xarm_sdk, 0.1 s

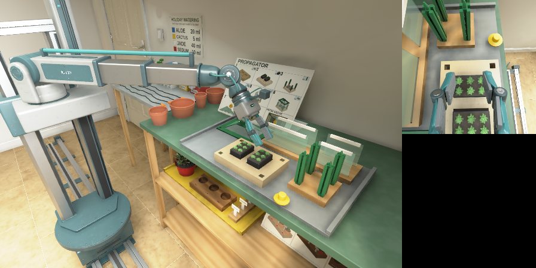R 843 446 956, 65 0 -76, 0 -100 0, 44. Base. Camera 1199 -114 1343, -67 56 -49, 66 75 -4
arm.set_servo_cartesian([843.3, 446.0, 955.9, 179.9, -40.4, 0.3])
arm.set_gripper_position(389)
base.move(0.0, 0.0, 0.0)

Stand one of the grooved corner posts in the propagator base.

arm.set_servo_cartesian([847.2, 448.5, 1001.4, 179.9, -40.2, 0.3])
arm.set_gripper_position(381)
